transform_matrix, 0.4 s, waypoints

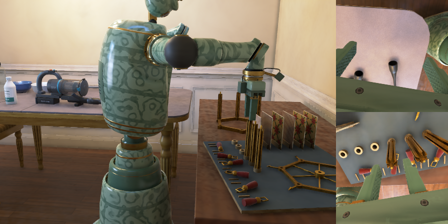R 335 -462 170, 0 0 -100, -16 -99 0, 36. L 341 392 241, 1 0 -100, -50 -87 0, 110. Base. Camera -174 -1359 435, 23 94 -25, 97 -24 1
right matrix: 0.987 -0.160 -0.003 0.335 -0.160 -0.987 -0.003 -0.462 -0.002 0.004 -1.000 0.170; gripper: 0.036
left matrix: 0.867 -0.499 0.008 0.341 -0.499 -0.867 -0.005 0.392 0.009 0.000 -1.000 0.241; gripper: 0.110
base: 0.000 0.000 0.000

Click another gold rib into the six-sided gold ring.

right matrix: 0.987 -0.160 -0.001 0.335 -0.160 -0.987 -0.003 -0.462 -0.001 0.003 -1.000 0.128
